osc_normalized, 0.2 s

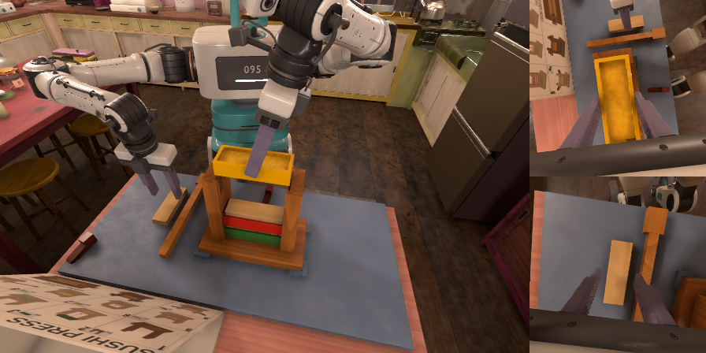R 380 -258 76, -14 4 -99, 30 95 0, 59. L 515 -21 276, -8 -26 -96, -95 30 0, 58. Base. Camera 906 -54 582, -74 9 -67, 11 99 2

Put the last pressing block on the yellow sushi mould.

[0.006, 0.003, -0.056, 0.000, 0.000, 0.000, 0.08, -0.002, 0.005, -0.037, 0.000, 0.000, 0.000, 0.29, 0.000, 0.000, 0.000]
